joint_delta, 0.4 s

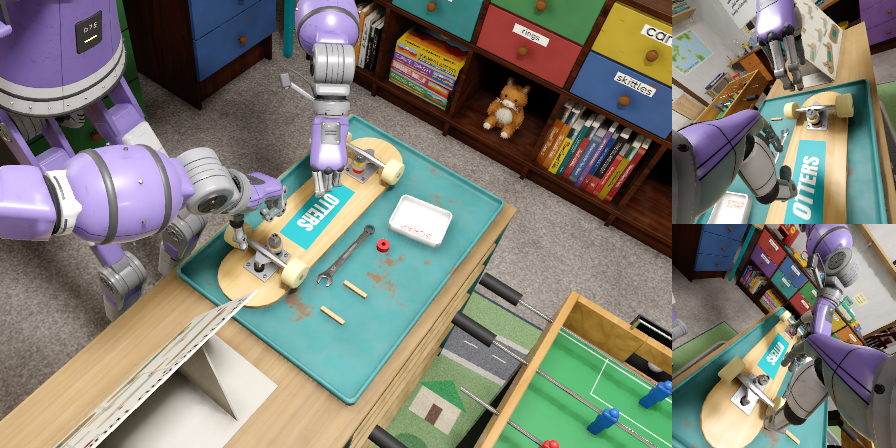R joints 101 39 -108 107 87 -33 -35, 423 -21 155, 16 1 -99, -9 100 -1, 74, tips 15 2 124, 23 91 125, 6 91 125, -10 40 66. L joints 48 55 -52 113 56 -49 -3, 422 148 110, -1 0 -100, -64 76 0, 13, tips 17 -27 106, 17 -66 107, 7 -43 74, -10 -41 66. Torso joints 467. Base. Camera 827 -478 967, -30 53 -79, 80 59 9

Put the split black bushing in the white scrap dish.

R500489498491565482541501t500500500i500500500m500500500r500500500 L500500500499500501499501i500500500m500499499r500500500 B500500500
